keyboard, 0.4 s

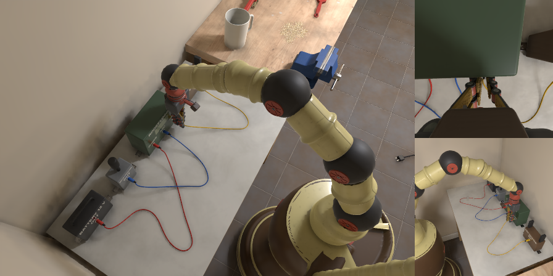R -100 1028 613, 1 100 -1, 50 0 87, 10. Base. Camera 1087, 1 89 46, 100 -1 0

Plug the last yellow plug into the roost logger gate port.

> a7 w4 x10
